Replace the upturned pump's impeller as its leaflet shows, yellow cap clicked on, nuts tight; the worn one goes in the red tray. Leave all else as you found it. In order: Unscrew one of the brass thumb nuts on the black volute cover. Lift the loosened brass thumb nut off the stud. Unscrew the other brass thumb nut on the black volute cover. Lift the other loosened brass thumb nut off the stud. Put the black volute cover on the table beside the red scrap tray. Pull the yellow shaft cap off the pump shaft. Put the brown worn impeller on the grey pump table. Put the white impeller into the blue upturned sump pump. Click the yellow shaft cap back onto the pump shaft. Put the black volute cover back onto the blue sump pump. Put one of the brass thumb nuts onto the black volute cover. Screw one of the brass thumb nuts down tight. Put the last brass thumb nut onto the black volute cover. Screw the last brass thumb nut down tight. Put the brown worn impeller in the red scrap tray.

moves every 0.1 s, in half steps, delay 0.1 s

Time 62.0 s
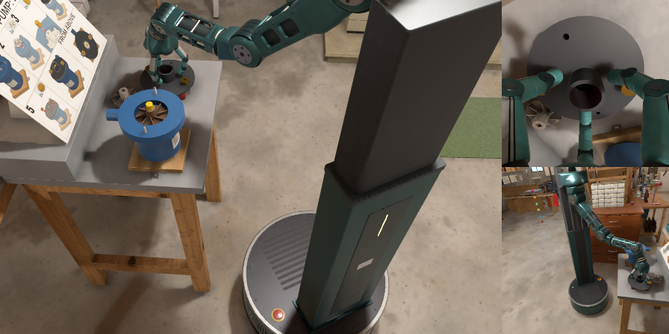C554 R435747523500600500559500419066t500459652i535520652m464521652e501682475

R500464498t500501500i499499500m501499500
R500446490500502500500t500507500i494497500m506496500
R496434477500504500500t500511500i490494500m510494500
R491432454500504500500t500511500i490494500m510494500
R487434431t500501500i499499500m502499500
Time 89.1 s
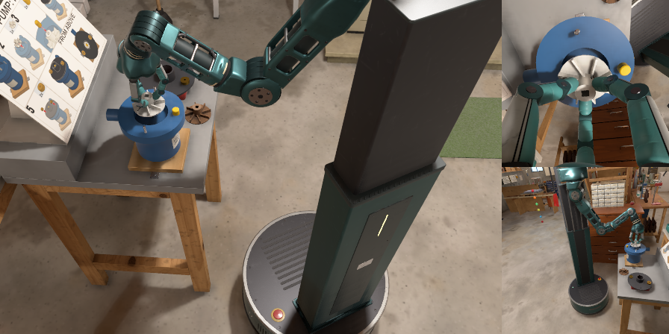C554 R436709458500600500574500432021t500481651i516509652m484509652e506684445

R502526500i486490492m514490492
R500530500i486490492m514490492
R500532500i486490492m514490492
R500530500i486490492m514490492
R502524500i486490492m514490492
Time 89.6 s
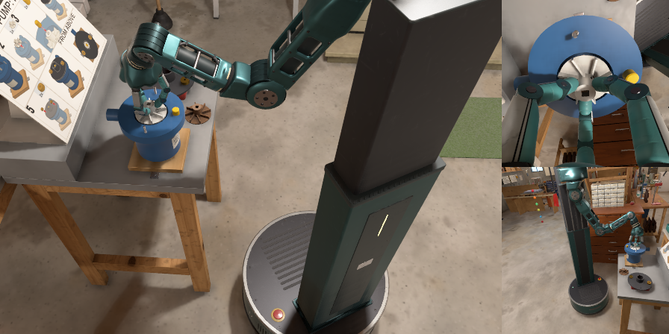C554 R436716457500600500574500432021t500481651i516509652m484509652e508686445

R500516500i486490492m514490492
R500512500i486490492m514490492
Ri486490492m514490492
Ri486490492m514490492
Ri486490492m514490492
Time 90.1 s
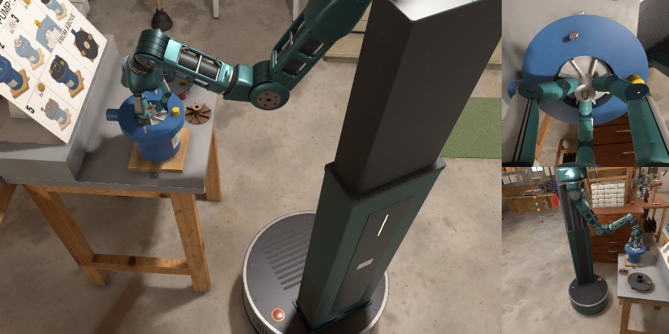C554 R436719458500600500574500432021t500481651i516509652m484509652e510687445

Ri486490492m514490492
Rt500506497i492494496m508494496
Rt500501500i499499500m501499500
Rt500499500i501500500m499500500
Rt500499500i501501500m499501500
Rt500498500i502501500m498501500
Rt500498500i502501500m498501500
Rt500492500i507504500m493504500
Rt500494500
Rt500495500
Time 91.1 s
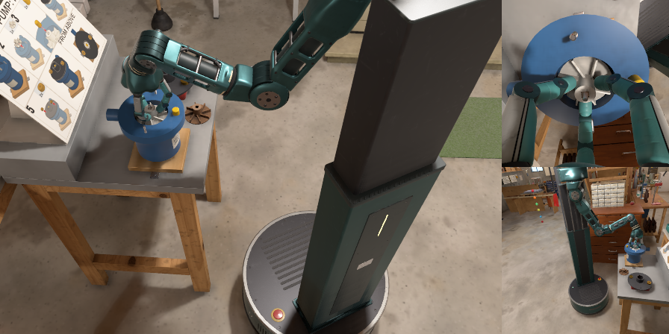C554 R436720458500600500574500432031t500476652i520512652m480512652e510687445

hold
R500490500i499499500m501499500
R500472500t500504499i493496498m507496498
R506458501500504500500t500503501i498499500m502499500
R520456499500510500500t500503499i495497498m505497498
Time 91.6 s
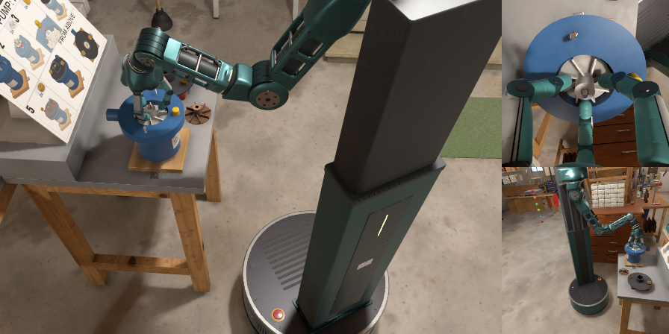C554 R436717458500600500574500432037t500472652i523513652m477513652e509686445

R541464498500516500500t500499501i502501501m498501501
R561480497500522500500t500499501
R567492496500522500500
R555500497500516498500
R535500499500510498500
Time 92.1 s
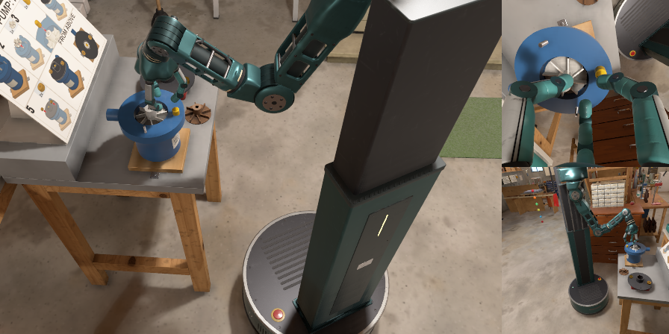C554 R448710457499600500562501422036t500473653i522513652m478513652e514689444

R514500500
hold
R500502500
hold
R500506500
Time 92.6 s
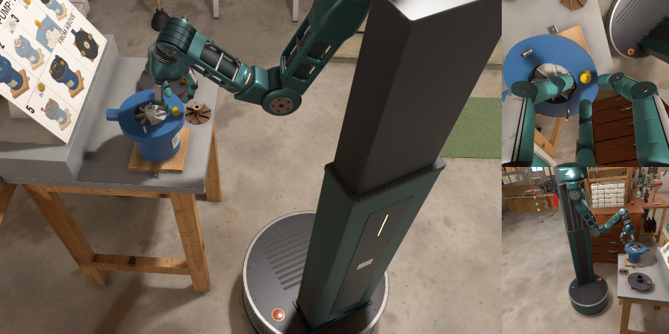C554 R452710457500600500559500419036t500473653i523513652m478513652e517690443

R500516500
R500528500
R500534500
R500530500
R500522500
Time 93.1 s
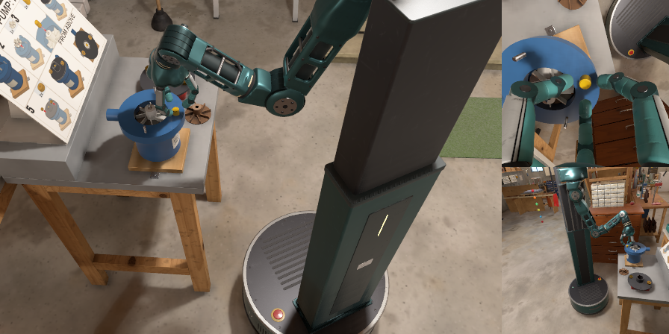C554 R452715457500600500559500419036t500473653i523513652m478513652e519691443

R500516500
hold
hold
Rt500503500i498499500m502499500
Rt500506500i496498500m504498500
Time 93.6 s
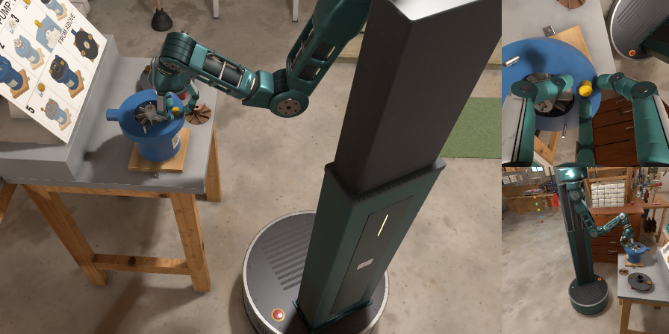C554 R452718457500600500559500419036t500473653i523513652m478513652e521691444

Rt500506500
Rt500506500i496498500m504498500
Rt500506500i496498500m504498500
Rt500506500i496498500m504498500
Rt500506500i496498500m504498500
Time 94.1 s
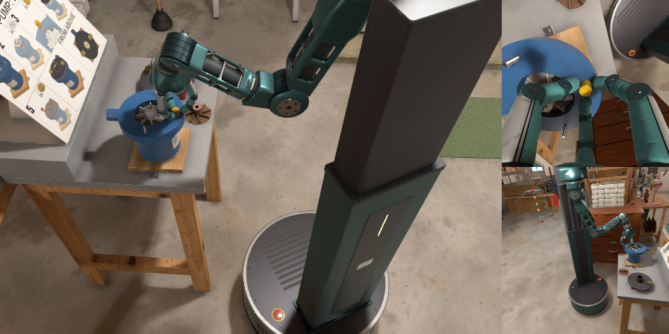C554 R452718457500600500559500419021t500483653i517510652m483510652e521691444

Rt500506500i496497500m504497500
Rt500506499i496497500m504497500
Rt500505497i495497497m505497497
Rt500512493i485491491m515491491
Rt500519488i476486483m524486483
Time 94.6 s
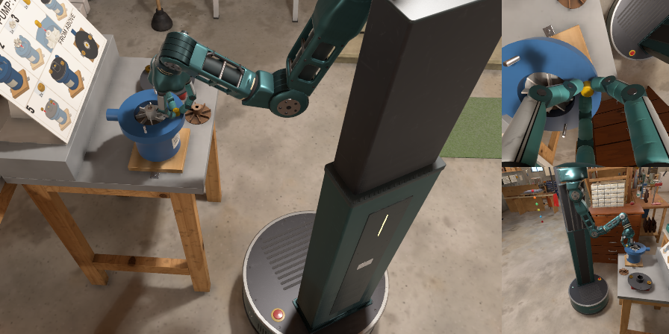C554 R452718457500600500559500419014t500488653i514508653m486508653e521691444

Rt500520487i474485481m526485481
R500492500t500519489
R500482500
R500476500
R500478500
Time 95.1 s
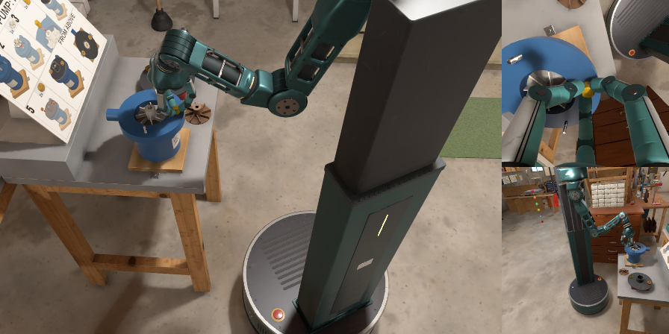C554 R452716457500600500559500419011t500490651i513508652m487508652e520691444

R500486500
hold
hold
hold
R488494502
R471488504
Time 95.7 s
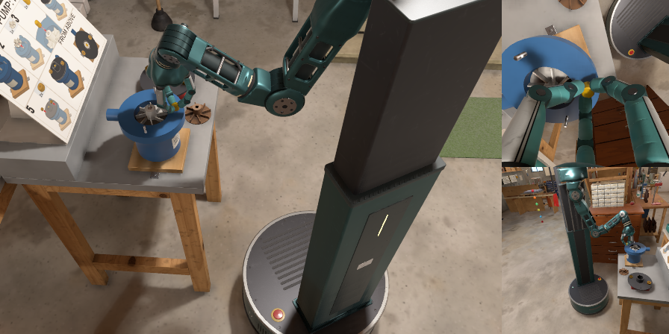C554 R452714457500600500559500419011t500490651i513508652m487508652e519691443

R455482505
R444480507
R444482507
R453490505
R467500503i474487482m526486482
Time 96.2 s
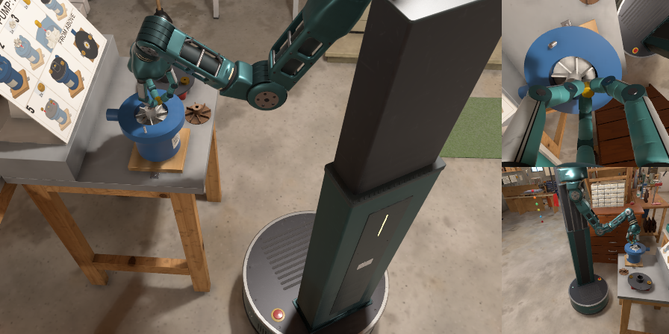C554 R440709458500600500559500419011t500490651i513508652m487508652e508685444

R482506501t500518490i474487482m526487482
R492506501i474487482m526487482
Ri474487482m526487482
Ri474487482m526487482
Ri474487482m526487482
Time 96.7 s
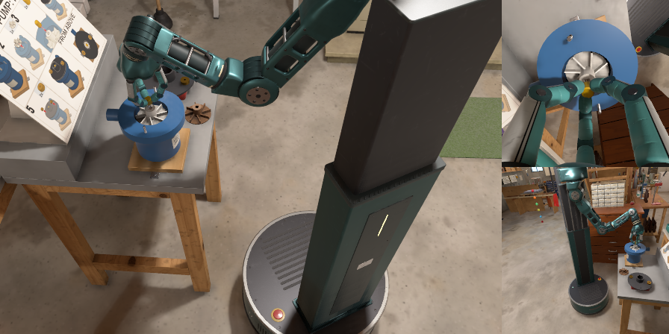C554 R435710459500600500559500419011t500490652i513508652m487508652e504683444

Ri474487482m526487482
R500502500i474487482m526487482
R500504500i474487482m526487482
R500508500498500500500i474487482m527487482
R500512500i474487482m527487482
R500516500i473487482m527487482
R500516500i473487482m527487482
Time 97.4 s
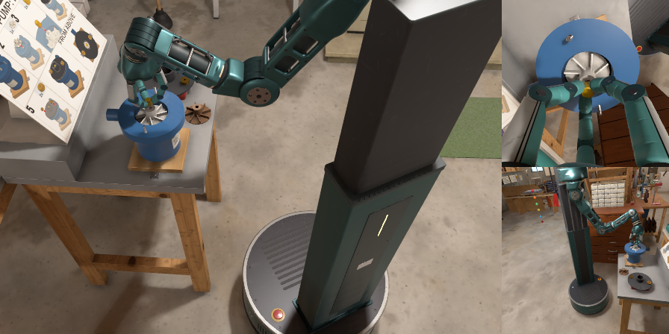C554 R435712459500600499559500419011t500490652i513508652m487508652e505684444

R500510500i473487482m527487482
Ri473487482m527487482
Ri473487482m527487482
Ri473487482m527487482
Rt500521486i469485476m531485476
R500502500t500531477i459479461m541479461
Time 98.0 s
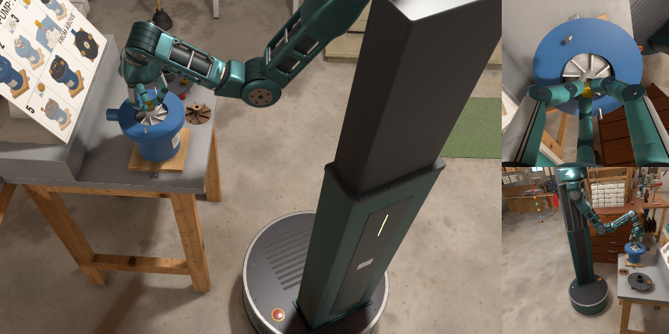C554 R435714458500600499559499419011t500490652i513508652m487508652e506684444

R500506500t500532475i458478458m542478458
R500510500i458478458m542478458
R502512500t500531476i458478458m542478458
R502516500t500531477i458478458m542478458
R500518500i458478459m542478458
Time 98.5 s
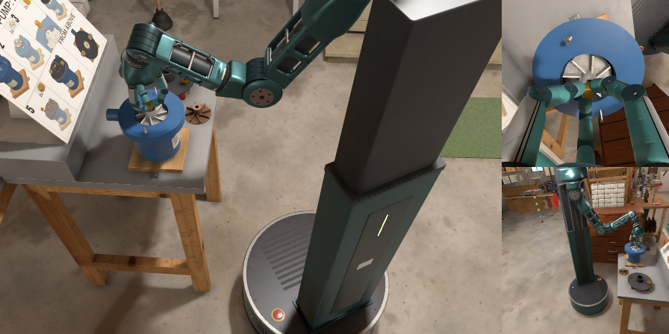C554 R435715459499600499559500419009t500491650i513507651m487508651e506684444

Ri458479459m542478459
Ri458479459m542479459
R502506500i458479459m542479459
R502498500i458479459m542479459
R500494500i458479459m542479459
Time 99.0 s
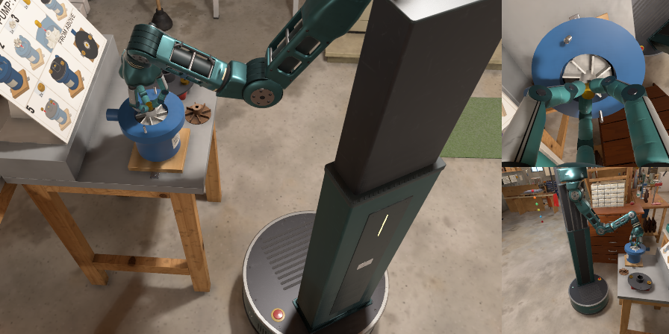C554 R435715458499600499559500419009t500491651i513507651m487508651e506684444

R502492500i458479459m542479459
R502490500i458479458m542479458
Ri458479458m542479458
Ri457479458m542479458
Ri457479458m542479458
Rt500530478i457479458m542479458
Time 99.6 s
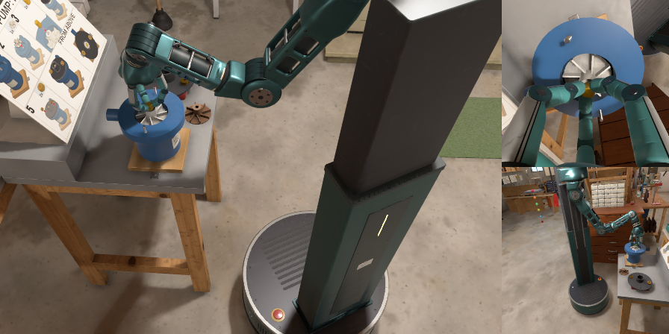C554 R435715458500600499559499419010t500491651i513508651m487507651e506684444

R502496500i457479457m542479458
R502498500t500524484i464482470m535483471
Rt500509496i486493493m514493493
Rt500499500i500500501m500500501
Ri501500500m499500500
Rt500499499i501501499m499500499
Rt500499499i501501499m499500499
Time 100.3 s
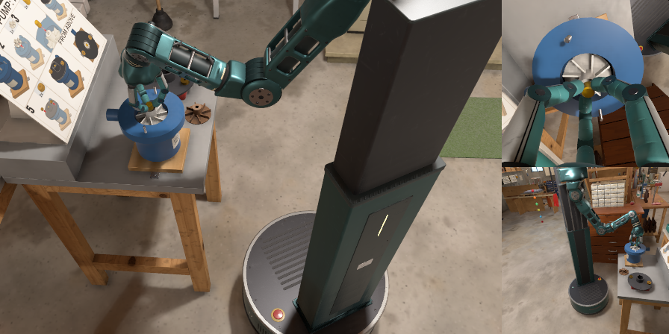C554 R435714458500600499559500419015t500488652i515509653m485509652e506684444

Rt500493500i504502499m496502499
Rt500486501i508505500m491505500
Rt500488501i507504500
Ri504502501m496503501
R500498500t500503501i498499501m502499501
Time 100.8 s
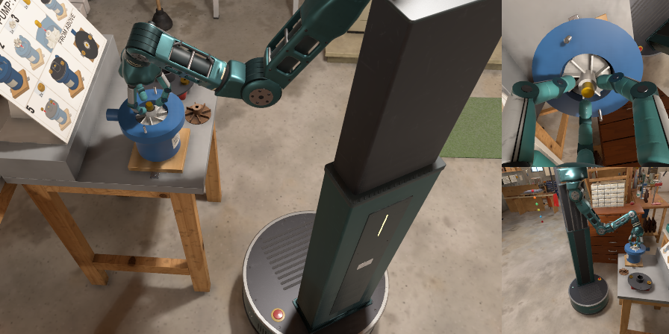C554 R435714459500600499559500419035t500475652i523513652m477513652e506684444

R500484500
R500468502t500495500i503502500m497501500
R496466512t500487500i509505500m491505500
R492476525t500483500i514508500m487508500
R489494545t500487500i512507500m489507500
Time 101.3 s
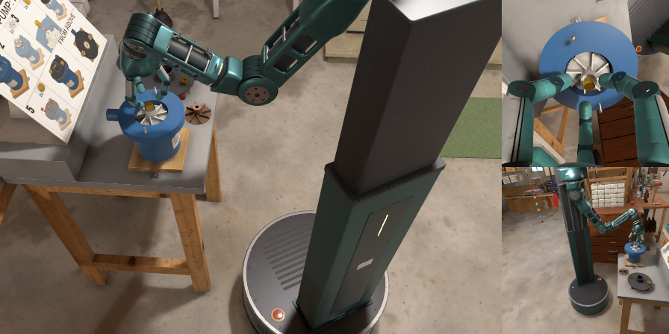C554 R435709460500600499559500419046t500468653i527515653m473516653e504683445

R486510563
R486522577
R487532585500502500500
R490536590
R492536588
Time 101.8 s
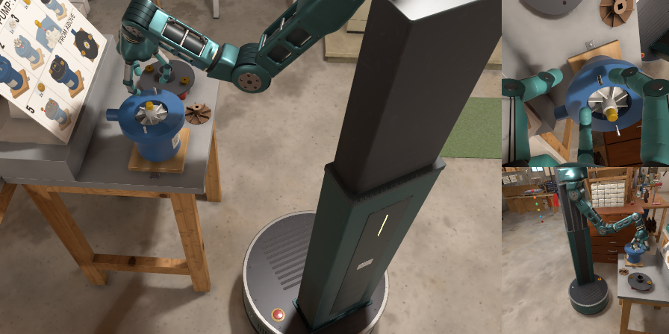C554 R431714479501600499558499419067t500458653i537521653m464521653e501681452

R496536588502502502500
R500536589
R504534588
R508534588
R511538587
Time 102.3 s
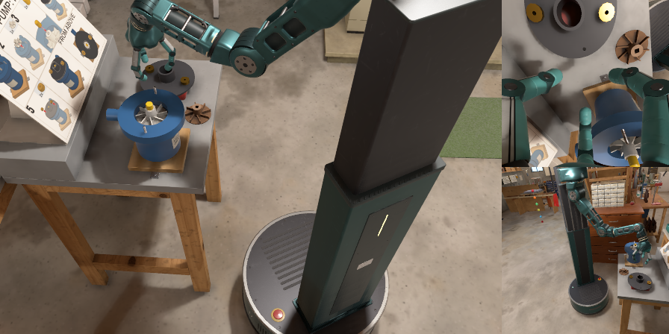C554 R431723502500600499558499418068t500458653i537521653m464521653e501679463

R513542583
R513544573
R511546558
R509544536502498500500
R505536519502496500500
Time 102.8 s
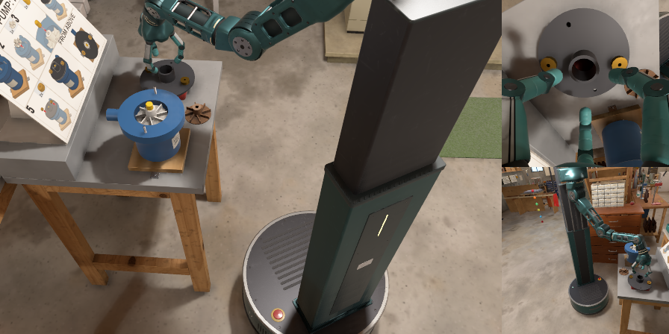C554 R434735522500600499558499418068t500458653i537521653m464521653e501675473

R503520507
R502506502
hold
hold
R500512500
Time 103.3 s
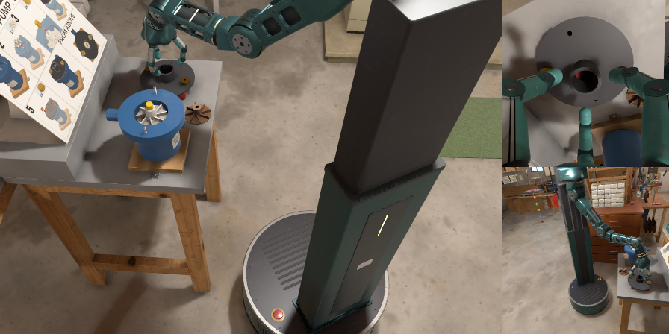C554 R435739523500600500559500419068t500458653i537521653m464521653e501674474

R500526500
R500532500
R498530500
R500526500500500502500
R500518500
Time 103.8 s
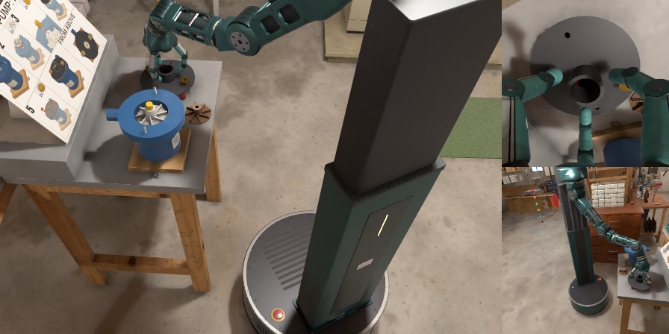C554 R435745523500600500559500419068t500458653i537521653m464521653e500673475

R502510500
hold
hold
R500500500t500503500i497498500m503498500
Rt500505500i495497500m505497500
Rt500505500
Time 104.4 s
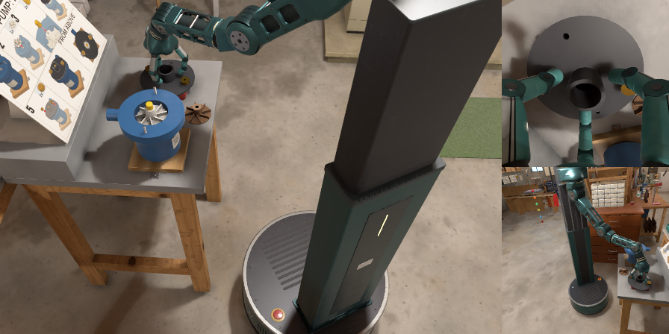C554 R435747523500600500559500419065t500460653i535520653m465520653e500673475

Rt500505500i495497500m505497500
Rt500505500i495497500m505497500
Rt500505500i495497500m505497500
Rt500505500i495497500m505497500
Rt500505500i495497500m505497500
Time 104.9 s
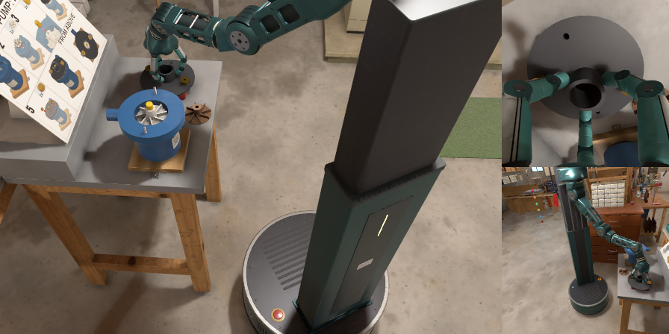C554 R435747523500600500559500419048t500468653i528516653m472516653e500673475

Rt500501499i498499499m502499499
Rt500509497i488493495m512493495
Rt500517493i479488489m522487489
Rt500523490i472484485m528484484
R500498500m527484485
R500488500t500521491
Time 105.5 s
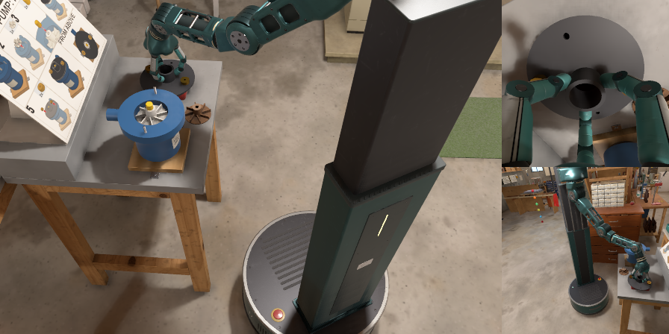C554 R435747523500600500559500419042t500471652i525515652m474515652e500673475

R500478500i474485486
R500474500
R500474500
R500482500
hold
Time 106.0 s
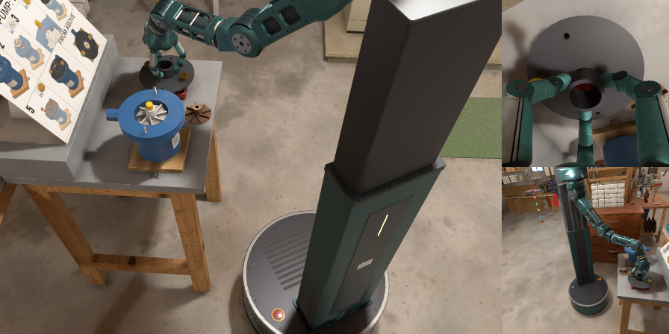C554 R435742523499600500559500419042t500471652i525515652m474515652e501674475

R500498500
hold
R500492500
R500474500500504500500
R500450500500508500500
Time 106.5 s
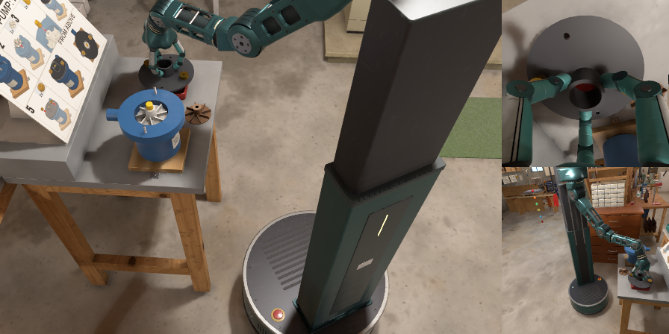C554 R435741523500600500559500419042t500471652i525515652m474515652e501674475

R500422498500510500500
R499406494500512500500
R495402479500510498500
R492406462500506498500
R489418442
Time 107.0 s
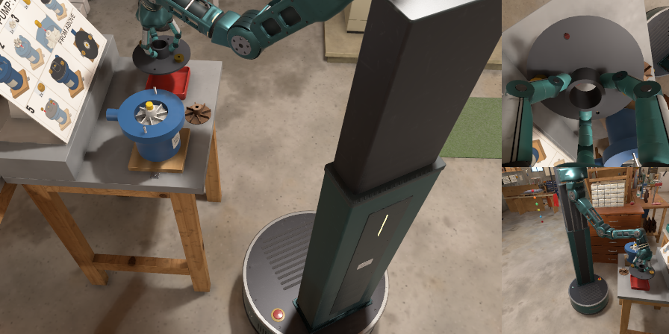C554 R434720520500600500551500414042t500471652i525515652m474515652e500674473

R488434425
R488454409498496500500
R489466401498494500500
R494476398498494498500
R498478398500494498500
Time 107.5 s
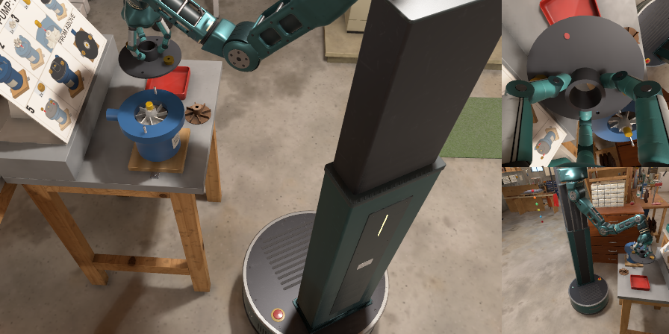C554 R431706498499600500553500415042t500471652i525515652m474515652e498675464

R504478397500494500500
R508478398500494500500
R512480401498492500500
R515484405498492498500
R517494416500494498500
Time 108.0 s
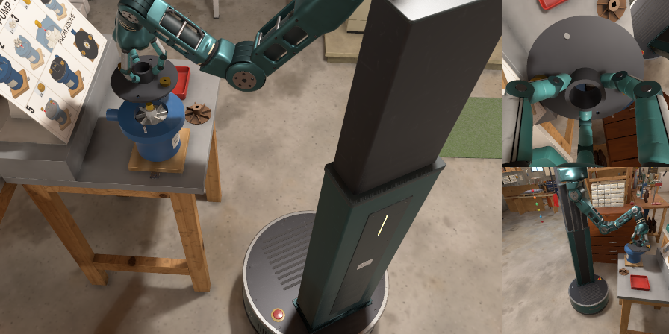C554 R433701471499600500558500419042t500471652i525515652m474515652e498679452

R517506430500496500500
R513520454498498500500
R508526475
R506518491
hold
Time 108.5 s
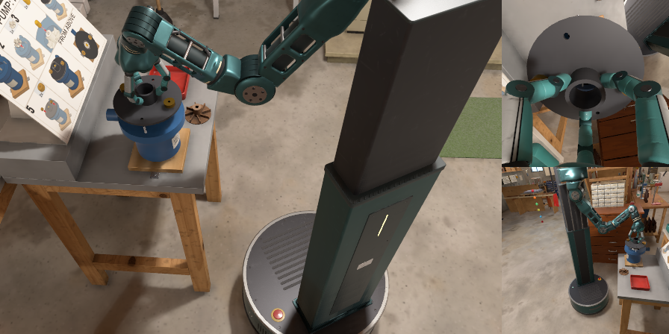C554 R436705458500600500560500420042t500471652i525515652m474515652e502682444

R500498500
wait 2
R500504500
R500510500
R500514500
R502512500
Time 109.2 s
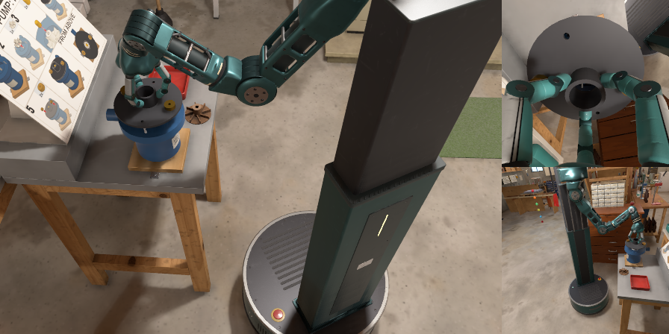C554 R436707458500600500560500420042t500471652i525515652m474515652e503683444

R502510500
R500510500
R500514500
R502516500
R500516500
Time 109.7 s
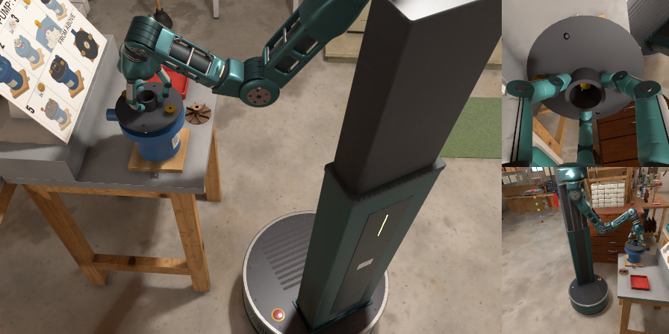C554 R436710458500600500560500420042t500471652i525515652m474515652e505684444

R500516500
R502514498
R502510500
R500504500
hold
